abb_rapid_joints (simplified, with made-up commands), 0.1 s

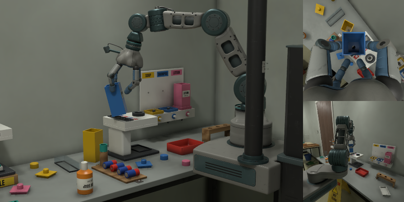R joints 54 -84 21 76 -4 68 126, 569 123 278, 21 16 -97, -1 -99 -16, 55, tips 0 -47 157, 50 0 157, 0 26 152, -26 0 153. Torso joints 567. Base. Camera -803 1274 528, 71 -68 -16, -69 -72 -1
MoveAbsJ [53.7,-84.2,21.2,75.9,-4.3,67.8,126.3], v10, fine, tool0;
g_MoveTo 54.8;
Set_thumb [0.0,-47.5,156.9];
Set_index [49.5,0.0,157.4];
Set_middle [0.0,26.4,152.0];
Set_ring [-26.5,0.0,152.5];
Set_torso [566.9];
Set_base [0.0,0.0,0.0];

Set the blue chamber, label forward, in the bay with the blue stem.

MoveAbsJ [59.7,-87.9,19.0,77.4,6.2,66.0,126.1], v300, fine, tool0;
g_MoveTo 39.3;
Set_thumb [0.0,-33.1,153.7];
Set_index [24.6,0.0,151.1];
Set_middle [0.0,26.5,152.0];
Set_ring [-26.4,0.0,152.6];
Set_torso [565.8];
